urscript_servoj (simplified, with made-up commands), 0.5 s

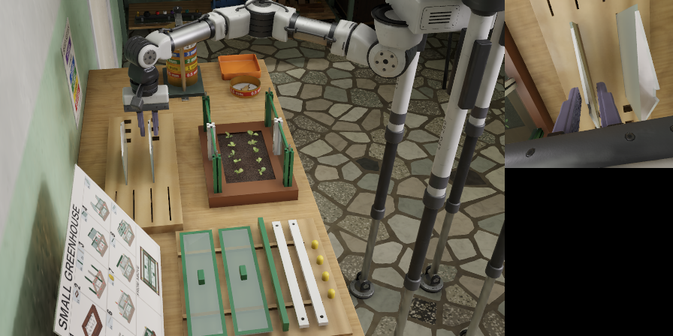R joints 37 95 -91 71 95 -90 -55, 869 -12 134, 1 1 -100, 100 -1 1, 22. Torso joints 637. Base. Camera 830 1316 1013, -14 -78 -61, -99 17 1
servoj([0.6380, 1.6640, -1.5931, 1.2330, 1.6646, -1.5693, -0.9616])
rq_move(203)
set_torso([0.637])
set_base([0.000, 0.000, 0.0000])

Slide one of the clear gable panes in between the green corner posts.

rq_move(254)
